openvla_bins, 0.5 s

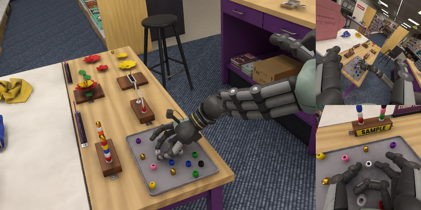R 8 149 981, -73 62 30, -12 -55 83, 30, tips 0 -25 145, 23 49 147, 0 23 147, -23 -22 98. L 162 -56 494, -61 -22 76, 60 -75 27, 126, tips 0 76 145, 23 -74 147, 0 -74 147, -23 -74 147. Base. Camera 668, -12 -84 -53

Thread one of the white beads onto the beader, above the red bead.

128 128 128 128 128 128 33 128 135 128 128 128 128 128 124 129 128 128 128 128 128 128 128 128 128 255 128 128 128 128 128 128 128 128 128 128 128 128 128 128 128
